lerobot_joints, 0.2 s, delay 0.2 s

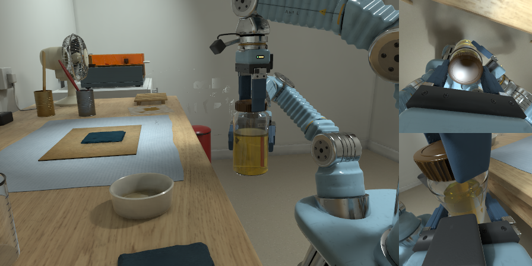R joints 77 43 110 137 -31 17 -24, 399 -31 0, 34 88 -34, 93 -36 0, 86. L joints -31 26 24 70 -22 103 -123, 401 -27 102, 0 0 -100, 8 -100 0, 72. Torso joints 250. Camera 620 673 221, -13 -96 -25, -99 14 -2
{"right_j1.pos": 76.9, "right_j2.pos": 43.1, "right_j3.pos": 110.3, "right_j4.pos": 136.8, "right_j5.pos": -31.3, "right_j6.pos": 17.4, "right_j7.pos": -23.8, "right_grip.pos": 91, "left_j1.pos": -31.2, "left_j2.pos": 25.5, "left_j3.pos": 24.0, "left_j4.pos": 69.7, "left_j5.pos": -22.0, "left_j6.pos": 102.8, "left_j7.pos": -123.0, "left_grip.pos": 77, "t1.pos": 250.1}

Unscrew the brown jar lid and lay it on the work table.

{"right_j1.pos": 78.9, "right_j2.pos": 41.0, "right_j3.pos": 111.5, "right_j4.pos": 138.0, "right_j5.pos": -31.2, "right_j6.pos": 14.7, "right_j7.pos": -22.5, "right_grip.pos": 81, "left_j1.pos": -37.0, "left_j2.pos": 24.6, "left_j3.pos": 14.8, "left_j4.pos": 69.7, "left_j5.pos": -19.0, "left_j6.pos": 101.9, "left_j7.pos": -73.9, "left_grip.pos": 67, "t1.pos": 250.5}
